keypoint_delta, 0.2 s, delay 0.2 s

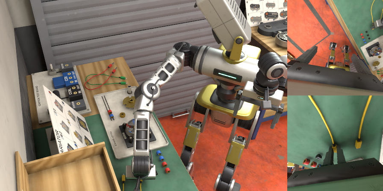R -7 1080 724, -1 93 37, -100 0 -3, 12. L 363 709 704, 0 100 0, -89 0 46, 110. Base. Camera 1096, 0 66 75, 100 0 0

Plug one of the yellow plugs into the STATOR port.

R499429521486508480509507479
